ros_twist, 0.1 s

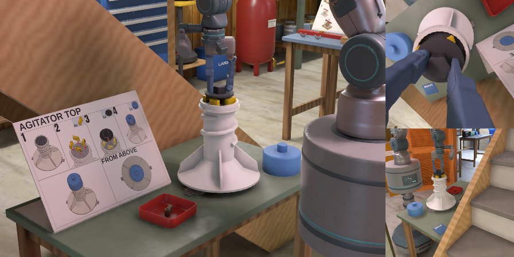R 512 128 295, 0 0 -100, 51 86 0, 35. Base. Camera -925 1052 778, 81 -48 -34, -51 -86 0

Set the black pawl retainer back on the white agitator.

twist: {linear: {x: 0.030, y: -0.025, z: 0.000}, angular: {x: 0.02, y: 0.01, z: -2.19}}
gripper: {position: 0.000}
cmd_vel: {linear: {x: 0.000, y: 0.000}, angular: {z: 0.00}}
